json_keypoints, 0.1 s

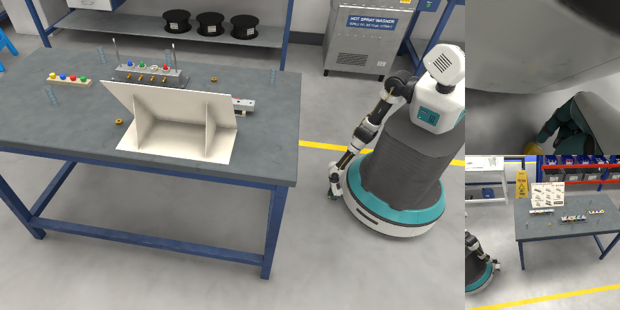R 234 -252 19, 12 -25 -96, 7 97 -25, 11, tips 15 28 125, 15 64 126, 7 43 75, -10 40 66, -22 39 60. Base. Camera 1554 245 1663, -47 -52 -71, -75 66 1
{"arm": {"points": [219.4, -222.1, 134.6, 233.1, -267.2, 23.2, 235.2, -237.5, 15.6], "thumb": [15.3, 28.1, 124.7], "index": [15.0, 64.3, 125.6], "middle": [6.5, 43.3, 74.5], "ring": [-10.0, 40.3, 66.3], "little": [-21.6, 39.0, 59.9]}, "base": [0.0, 0.0, 0.000]}

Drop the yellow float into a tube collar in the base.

{"arm": {"points": [219.5, -224.3, 132.9, 233.6, -267.3, 21.1, 235.1, -245.1, 15.1], "thumb": [15.4, 33.1, 124.6], "index": [16.0, 58.3, 125.6], "middle": [6.3, 43.8, 73.9], "ring": [-10.0, 40.3, 66.4], "little": [-20.9, 39.0, 59.5]}, "base": [0.2, 0.1, 0.000]}
